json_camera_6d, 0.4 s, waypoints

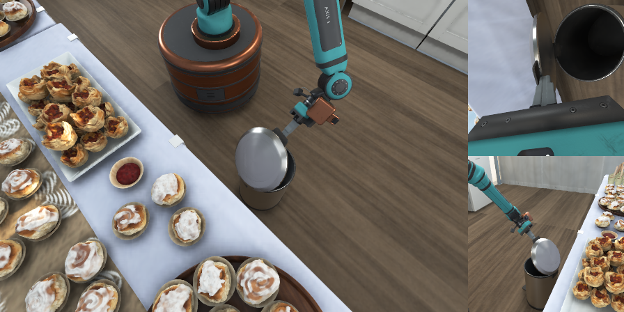R 178 -76 789, -61 67 42, 57 1 82, 0. Camera 1228, -3 -44 -90
{"arm": {"position": [0.178, -0.076, 0.789], "rotation": [-0.548, -0.742, 0.387, 0.569, 0.009, 0.822], "gripper": 0.000}}

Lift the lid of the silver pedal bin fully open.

{"arm": {"position": [0.087, -0.049, 0.724], "rotation": [-0.548, -0.742, 0.387, 0.565, 0.013, 0.825], "gripper": 0.000}}
